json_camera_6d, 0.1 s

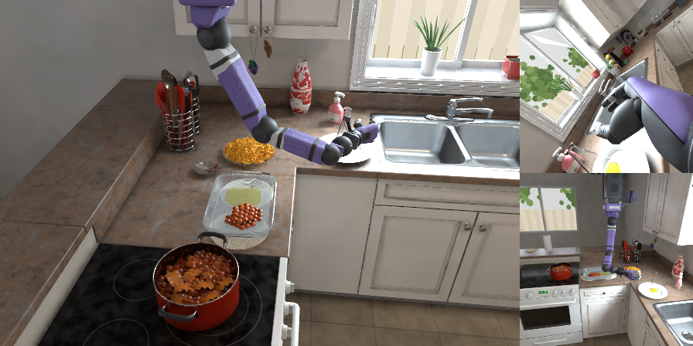R 420 -205 1728, 6 -48 88, 100 1 -6, 32, tips 15 24 122, 21 72 123, 4 71 123, -12 73 120, -27 72 107. Base. Camera 1032, 0 -83 -55
{"arm": {"position": [0.420, -0.205, 1.728], "rotation": [-0.021, -0.877, -0.479, 0.998, 0.010, -0.062], "gripper": 0.032, "thumb": [0.015, 0.024, 0.122], "index": [0.021, 0.072, 0.123], "middle": [0.004, 0.071, 0.123], "ring": [-0.012, 0.073, 0.120], "little": [-0.027, 0.072, 0.107]}, "base": [0.000, 0.000, 0.000]}

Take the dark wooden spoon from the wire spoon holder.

{"arm": {"position": [0.419, -0.205, 1.728], "rotation": [-0.024, -0.878, -0.478, 0.998, 0.007, -0.064], "gripper": 0.033, "thumb": [0.015, 0.024, 0.122], "index": [0.021, 0.072, 0.122], "middle": [0.004, 0.071, 0.123], "ring": [-0.012, 0.073, 0.119], "little": [-0.027, 0.072, 0.107]}, "base": [0.002, 0.066, 0.003]}
